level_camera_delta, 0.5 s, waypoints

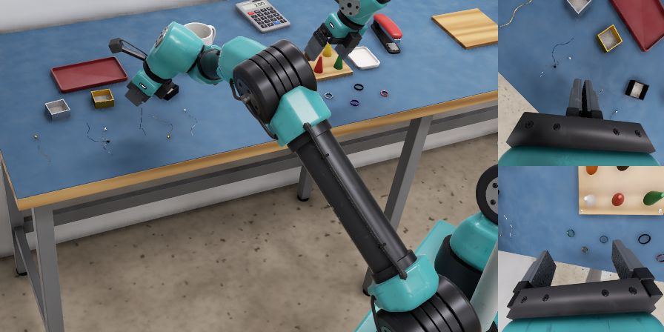R 285 1027 1600, -36 93 8, 79 26 56, 94. L -152 1059 1409, -47 86 20, 39 -1 92, 4. Camera 1162, 6 66 75, 100 -9 0

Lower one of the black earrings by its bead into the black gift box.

L502477506500501500497
